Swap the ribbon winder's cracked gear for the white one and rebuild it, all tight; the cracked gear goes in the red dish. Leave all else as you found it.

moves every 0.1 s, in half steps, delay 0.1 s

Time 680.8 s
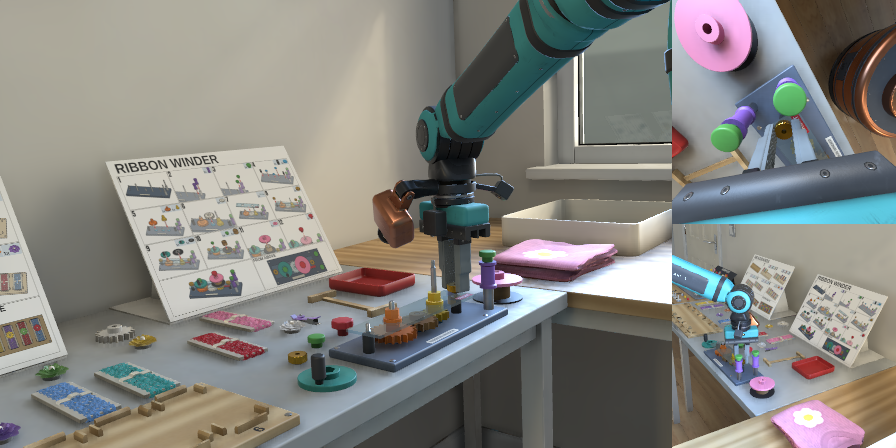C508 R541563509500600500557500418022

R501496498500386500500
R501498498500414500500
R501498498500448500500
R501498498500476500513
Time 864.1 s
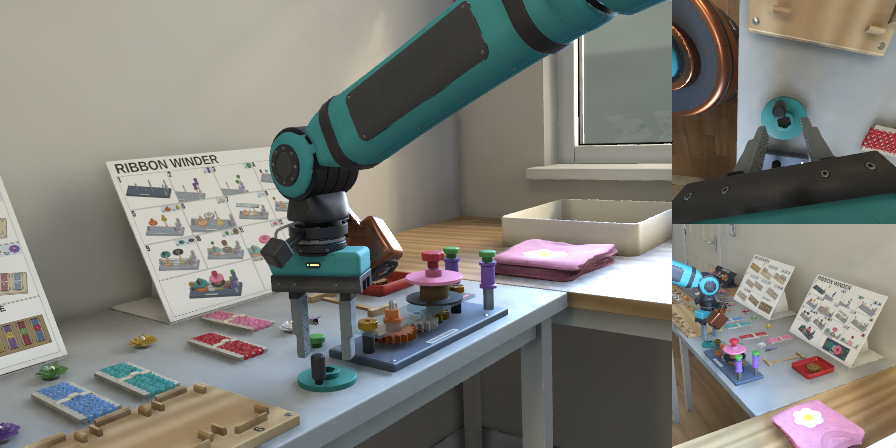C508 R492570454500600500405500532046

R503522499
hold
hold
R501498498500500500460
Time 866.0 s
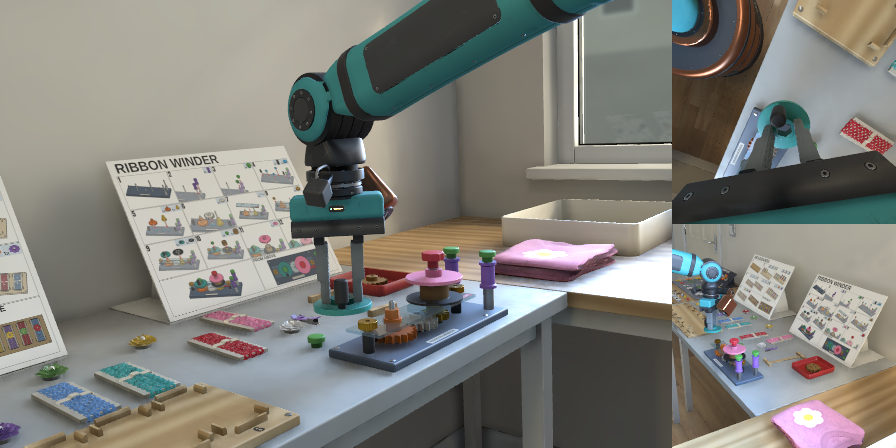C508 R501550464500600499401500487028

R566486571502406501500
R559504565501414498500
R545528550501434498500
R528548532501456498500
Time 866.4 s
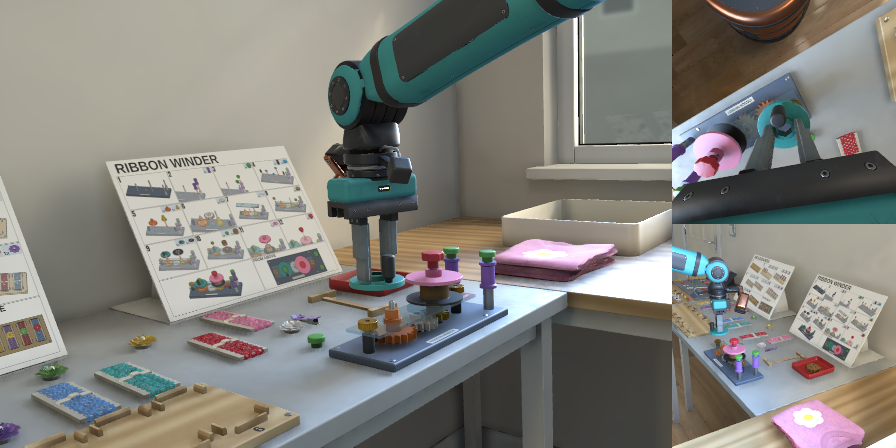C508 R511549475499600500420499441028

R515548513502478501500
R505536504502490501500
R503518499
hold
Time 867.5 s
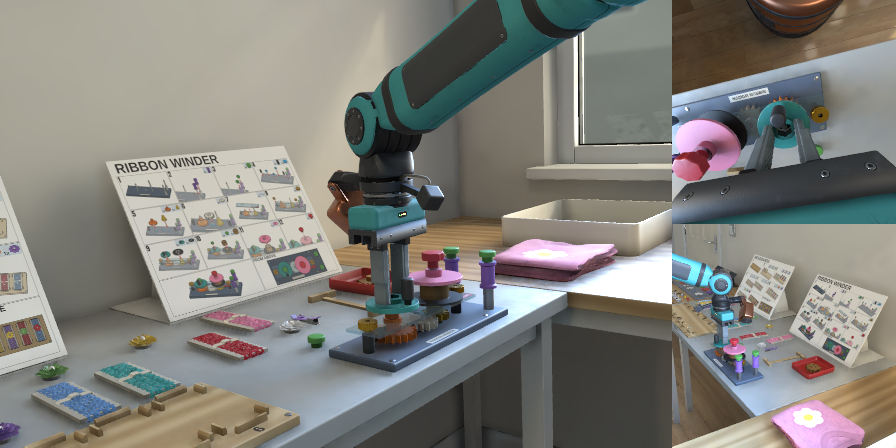C508 R515558479500600500433500425028

R501510498
R501510498
R501510498
R501510498
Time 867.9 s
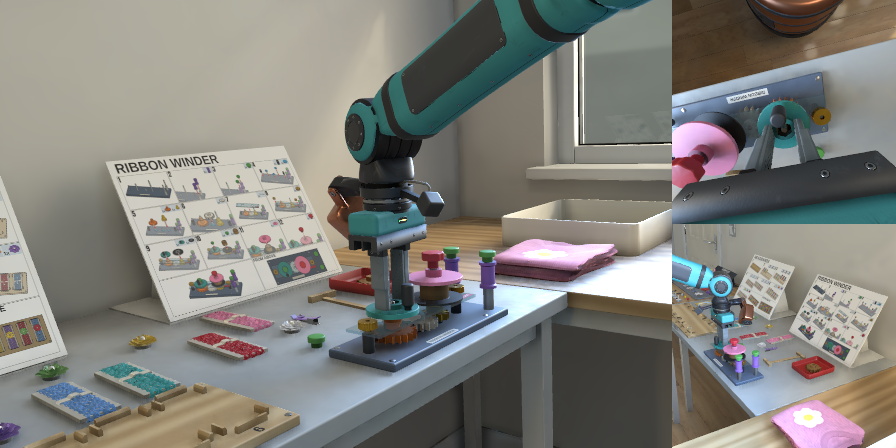C508 R515560479500600500433500425028

R501508498
hold
hold
R501500498500500500517
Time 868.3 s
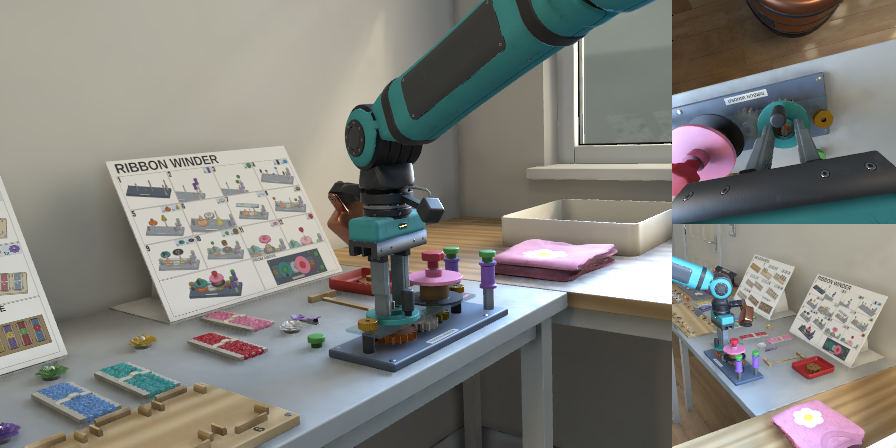C508 R515561479500600500433500425028

hold
hold
hold
R501494498
R501484498
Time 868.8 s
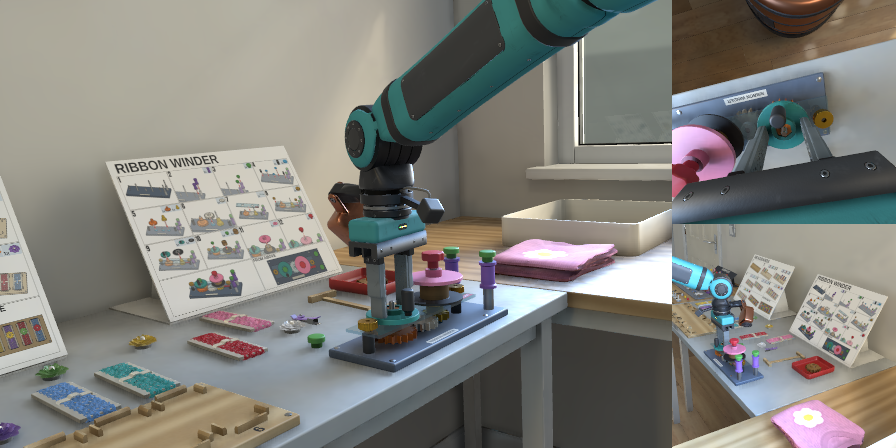C508 R515562479500600500433500425045

R498470499
R491454501
R477452505
R457470512
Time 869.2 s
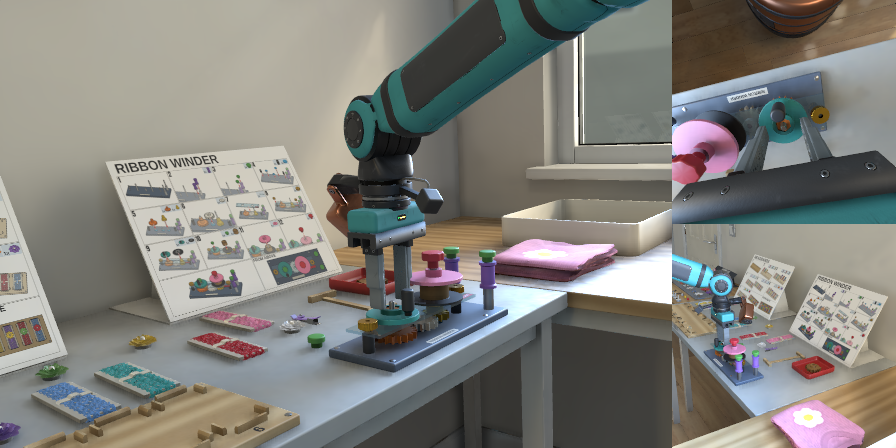C508 R514556480500600500433500425045

R434500517500500500493
R413530523
R404548526
R409552524
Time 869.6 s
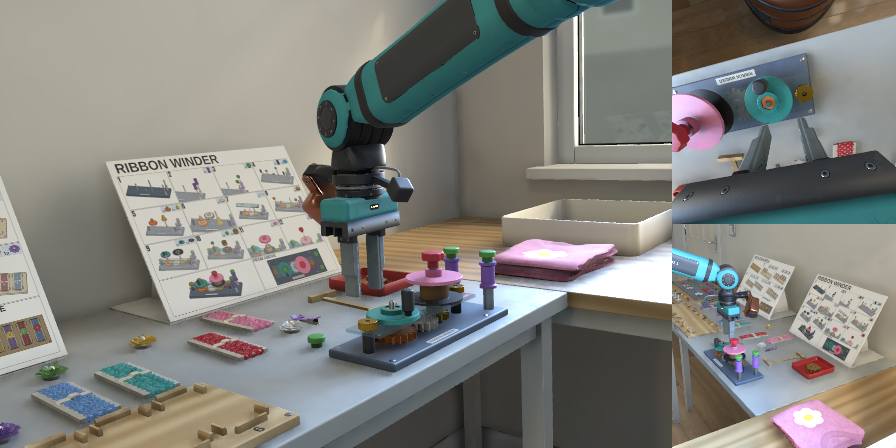C508 R502557483500600500433500425038

R427548519
R452536512
R473524506
hold
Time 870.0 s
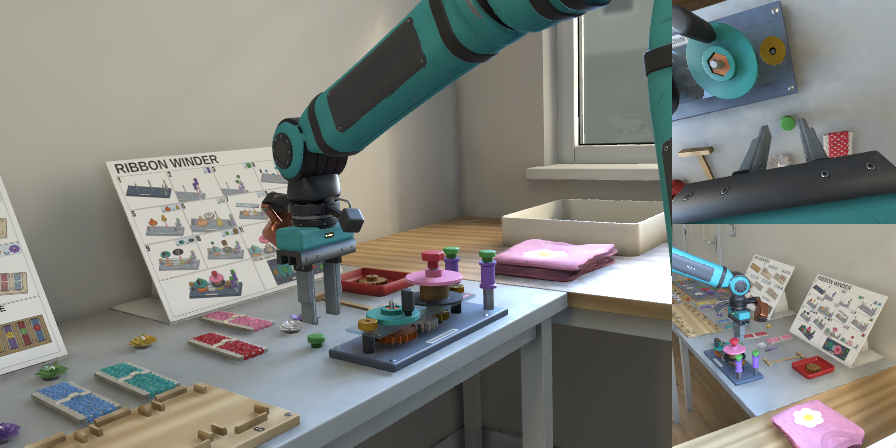C508 R490565486500600500433500425038

R498504499
hold
hold
hold
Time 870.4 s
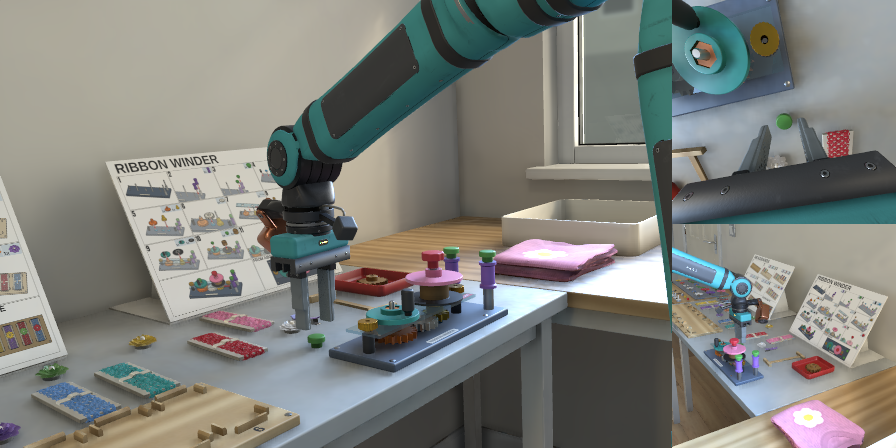C508 R488567487500600500433500425038

R501510498
R501522498
R501532498
R501532498
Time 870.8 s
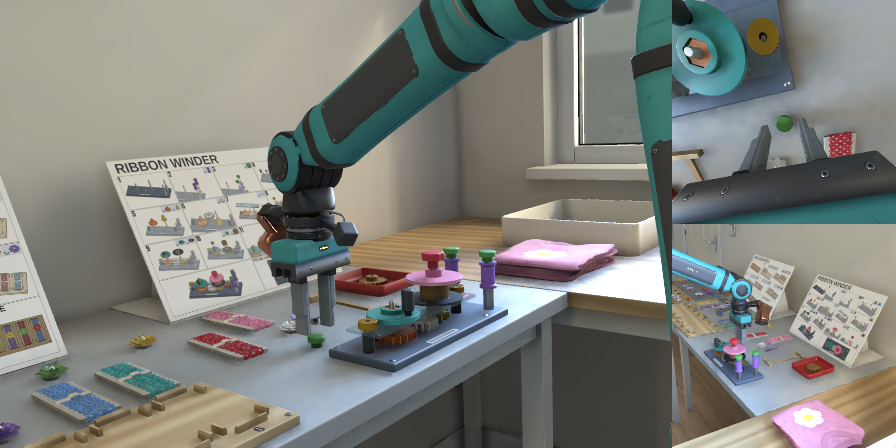C508 R488570487500600500433500425038

R501520498
hold
hold
R501498498500500500462
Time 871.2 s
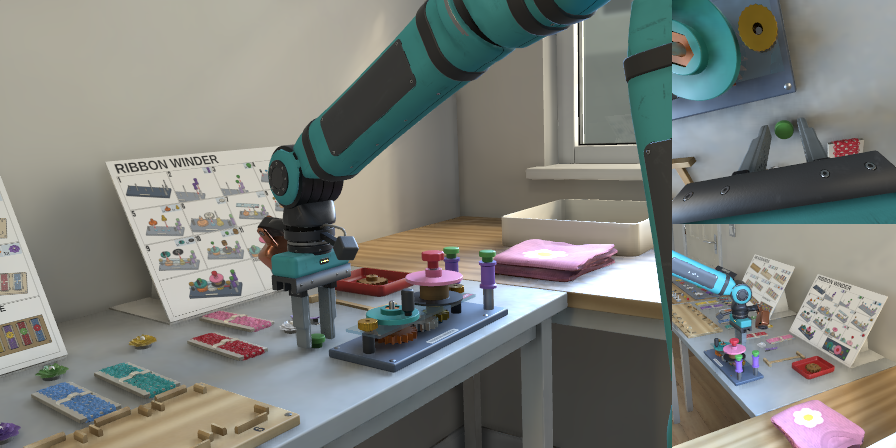C508 R488573487500600500433500425038

hold
hold
hold
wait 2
R501488498
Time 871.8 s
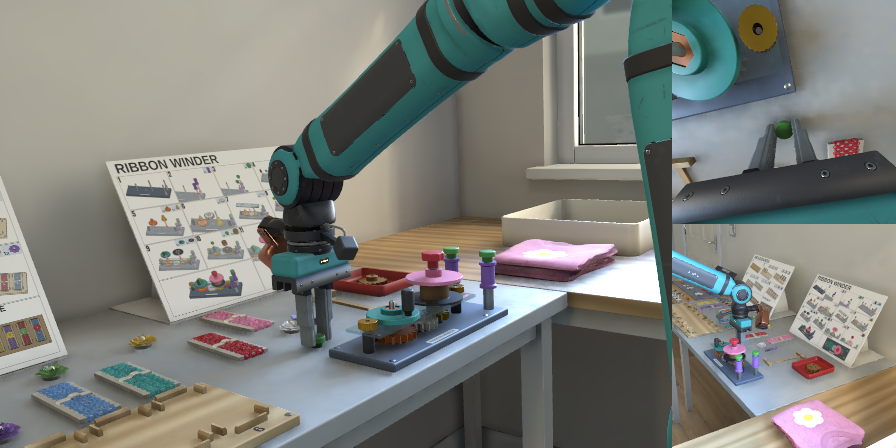C508 R488573487500600500433500425023

R503474497
R512452495
R528434492
R558424482
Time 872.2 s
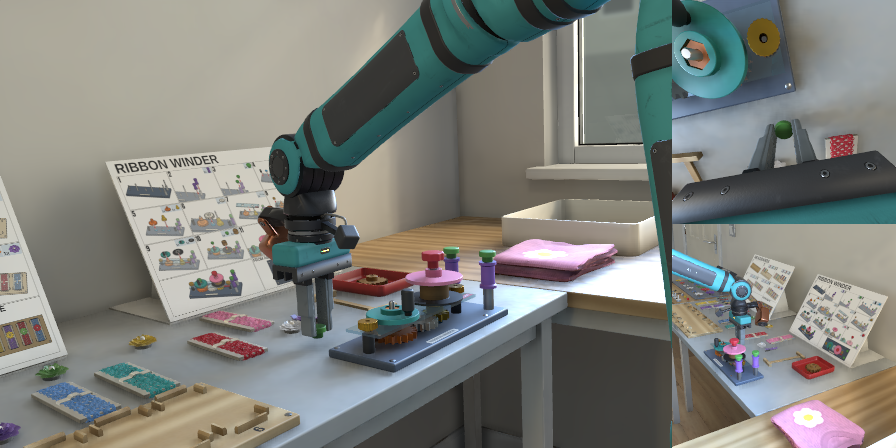C508 R490566486500600500433500425023

R586426474
R602434469
R602448469
R584468474
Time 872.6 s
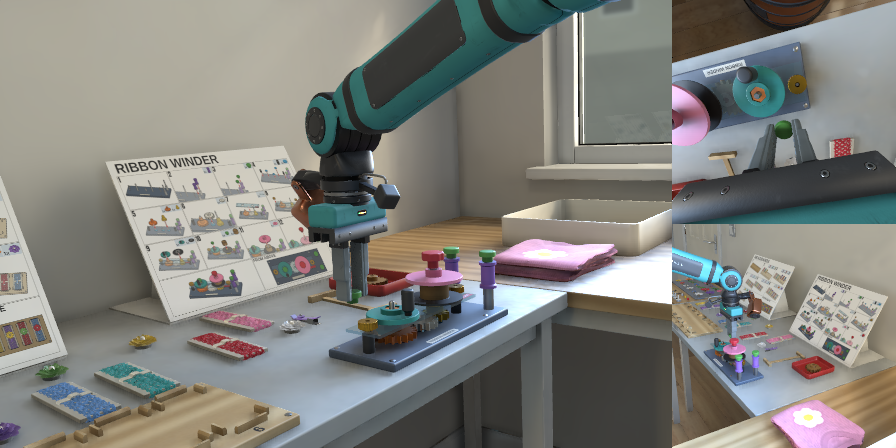C508 R504556482499600500433500425023

R565488480
R537506489
R518514495
R505512497
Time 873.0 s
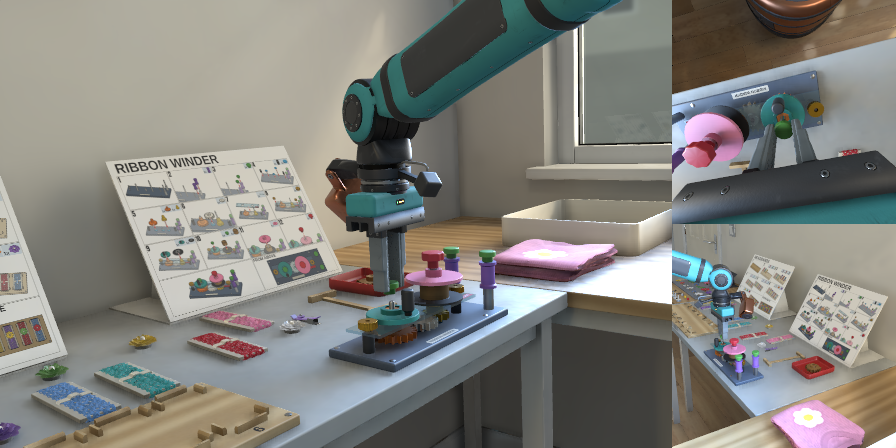C508 R514554479500600500433500425023

hold
hold
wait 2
R501500498
R501504498
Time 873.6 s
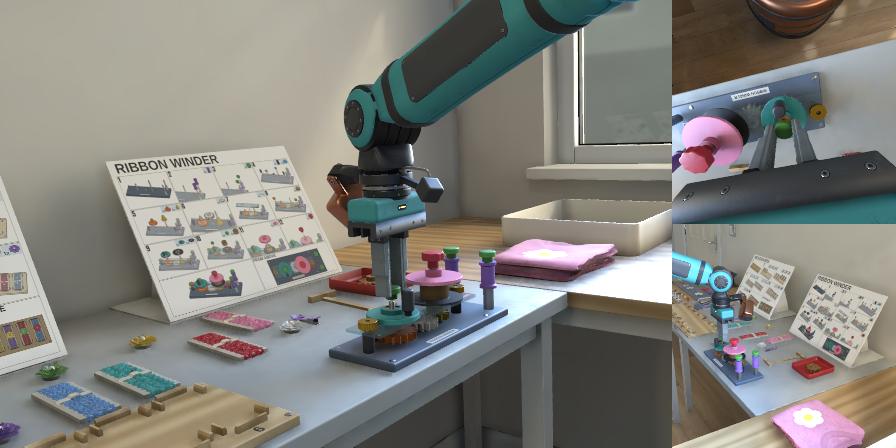C508 R515555479500600500433500425023

R501508498
R501510498
R501510498
R501508498
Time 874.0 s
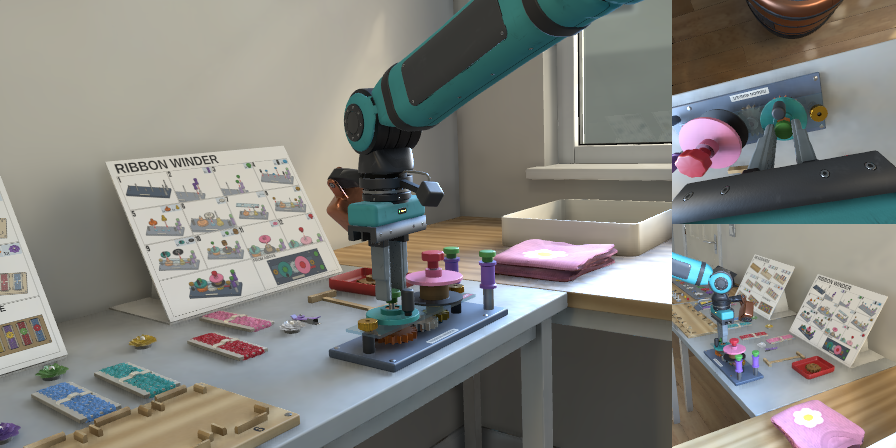C508 R515557479500600500433500425023

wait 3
R501504498
R501510498
R501514498
R501518498
R501522498
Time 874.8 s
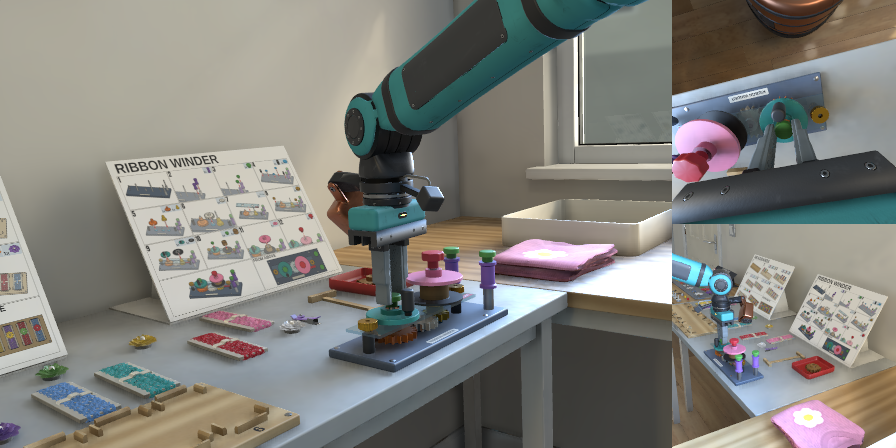C508 R515558479500600500433500425023

R501522498
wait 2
R501516498
R501508498
R501502498
R501496498
R501494498
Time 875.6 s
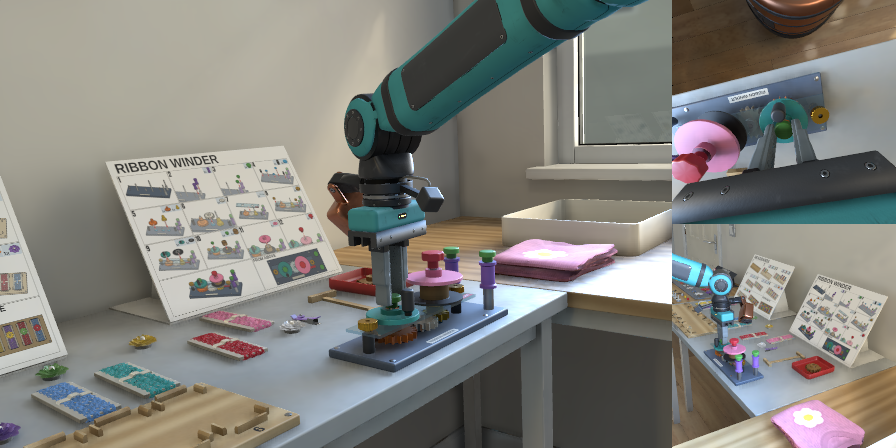C508 R515558479500600500433500425023

R501492498
hold
hold
R501498498
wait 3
R501498498500500500515
hold
hold
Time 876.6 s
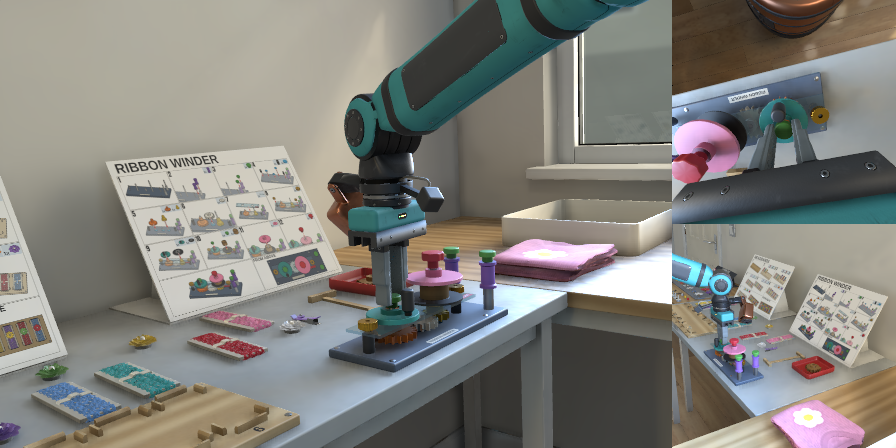C508 R515558479500600500433500425033

hold
R501492498500500500525
R501480498
R501460498
